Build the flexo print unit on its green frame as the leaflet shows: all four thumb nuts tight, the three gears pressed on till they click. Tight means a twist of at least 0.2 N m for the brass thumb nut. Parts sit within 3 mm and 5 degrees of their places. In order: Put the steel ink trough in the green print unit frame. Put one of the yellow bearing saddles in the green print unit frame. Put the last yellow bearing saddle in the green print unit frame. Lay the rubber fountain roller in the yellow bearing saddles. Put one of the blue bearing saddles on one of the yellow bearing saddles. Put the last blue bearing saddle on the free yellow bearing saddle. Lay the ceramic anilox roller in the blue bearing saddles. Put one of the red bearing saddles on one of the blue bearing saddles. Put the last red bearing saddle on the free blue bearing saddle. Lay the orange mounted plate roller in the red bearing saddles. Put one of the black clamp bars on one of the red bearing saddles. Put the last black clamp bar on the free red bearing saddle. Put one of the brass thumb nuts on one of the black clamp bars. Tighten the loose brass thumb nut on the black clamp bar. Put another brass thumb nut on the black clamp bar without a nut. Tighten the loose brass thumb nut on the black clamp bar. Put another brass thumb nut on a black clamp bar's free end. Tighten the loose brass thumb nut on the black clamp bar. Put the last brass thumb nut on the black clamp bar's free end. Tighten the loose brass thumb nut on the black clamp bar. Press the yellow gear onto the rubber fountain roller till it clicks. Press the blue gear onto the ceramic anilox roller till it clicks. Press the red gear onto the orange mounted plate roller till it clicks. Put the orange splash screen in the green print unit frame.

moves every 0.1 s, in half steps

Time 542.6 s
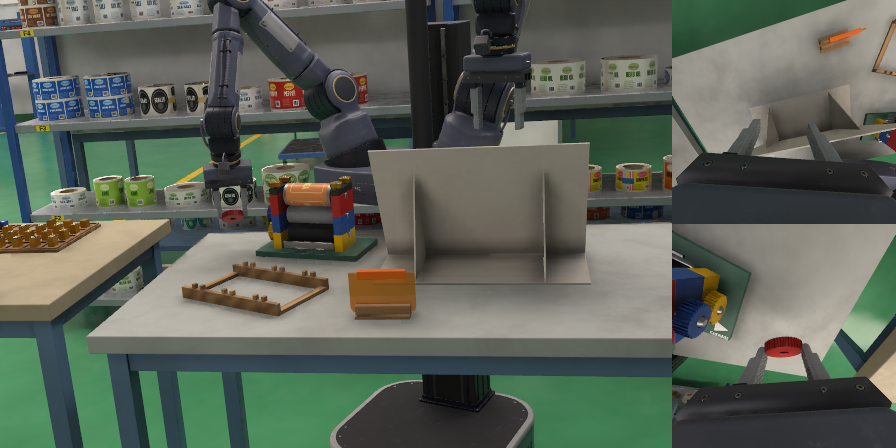C515 R428620743498599514402500480049e437496772 L567563634500600500414500552067e595482705

R523464484457454489500
R524464483458454483500
R524464483459454480500
R526462484461454476500
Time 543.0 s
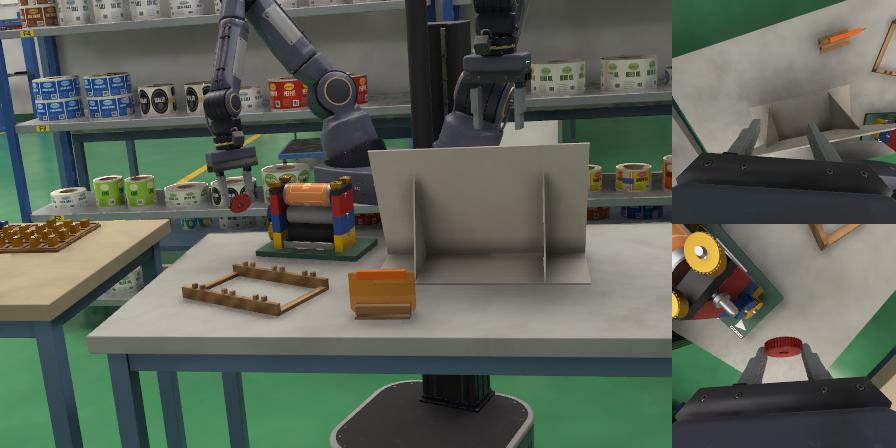C515 R433612739510598484415500448049e441491790 L567563634500600500414500552067e595482704

R529462486464454474500
R529462486465454471500e482526564
R531458488467454467500e472536557
R530458491470456465500
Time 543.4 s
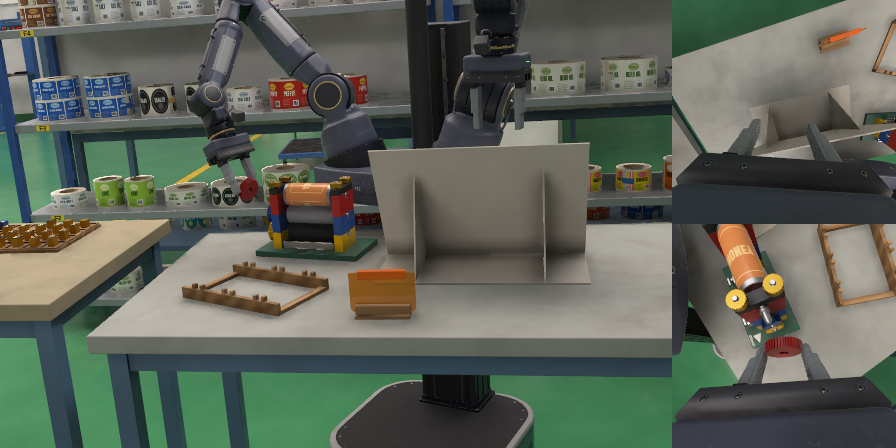C515 R439604736538587469437500422049e438496804 L567563634500600500414500552067e595482704

R531460492474458464500
R528466495479462468500
R520474498487472475500
R514482500493480483500
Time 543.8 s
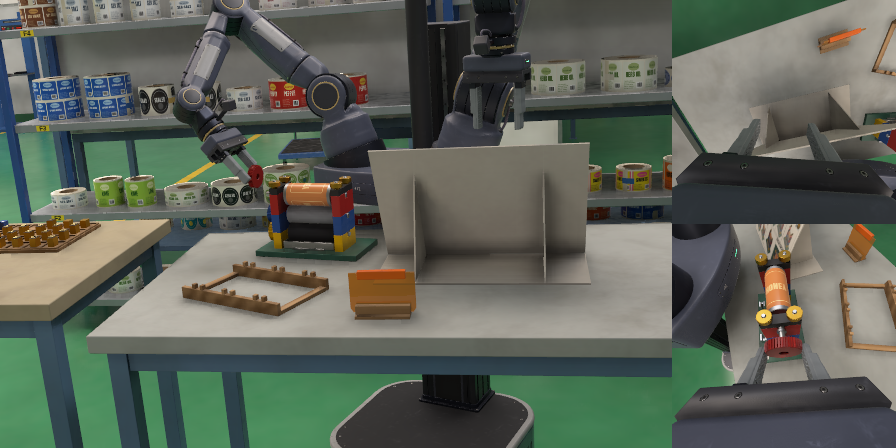C515 R444597735563572471458500409049e430504808 L567563634500600500414500552067e595482704

R508490501496490491500
hold
R503498500
hold
